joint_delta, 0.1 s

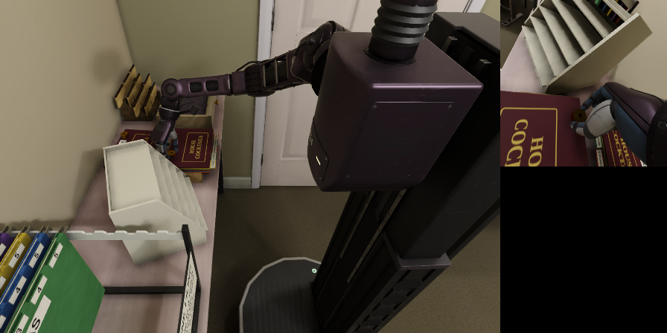R joints 26 49 -25 68 85 -70 -60, 470 -333 821, -12 1 -99, 60 80 -7, 11, tips 15 23 104, 14 55 105, 5 37 52, -9 36 47, -18 35 43. Torso joints 717. Base. Camera 269 384 1466, -6 -71 -70, -100 5 3

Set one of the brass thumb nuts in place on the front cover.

R500499501494501500494489t501518495i502483494m500500500r500500500l500500500 B500500500
